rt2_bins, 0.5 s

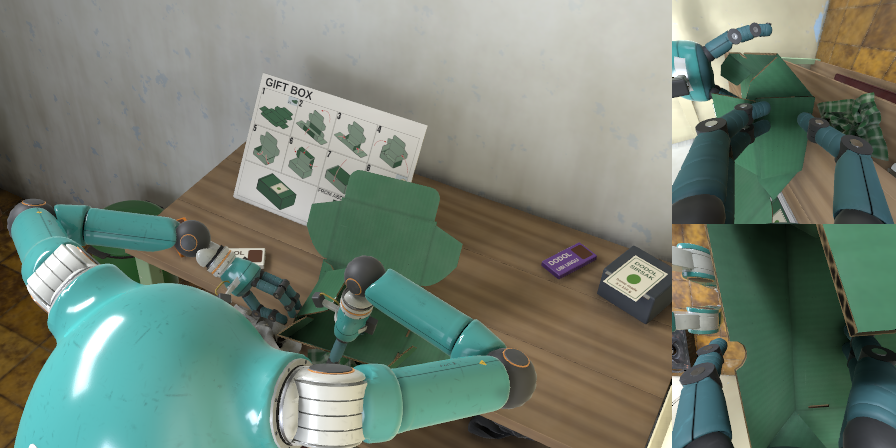R 400 -65 776, 0 20 -98, 99 13 3, 126, tips 0 -74 146, 12 73 147, -12 75 146. L 408 67 811, 13 -82 -55, -8 55 -83, 29, tips 0 24 145, 12 -23 147, -12 -23 147. Base. Camera -532 -623 2032, 65 40 -65, 52 -85 0

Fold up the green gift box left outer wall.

0 128 128 128 128 128 128 20 128 128 128 128 128 128 128 126 128 127 138 129 124 127 128 184 128 128 128 128 127 128 128 127 128 128 128 128
